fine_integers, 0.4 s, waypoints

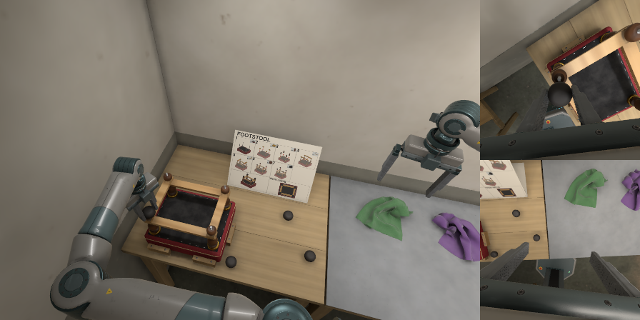R 602 31 516, 0 0 -100, 0 -100 0, 128. L 275 800 273, 0 0 -100, 98 -20 0, 48. Base. Camera -44 301 1176, 59 25 -76, 42 -91 3
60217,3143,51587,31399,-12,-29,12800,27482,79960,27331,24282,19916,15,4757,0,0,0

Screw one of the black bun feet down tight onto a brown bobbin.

60213,3132,51614,31408,-8,-16,12800,28172,82324,27068,24298,19909,24,3759,4,-19,1
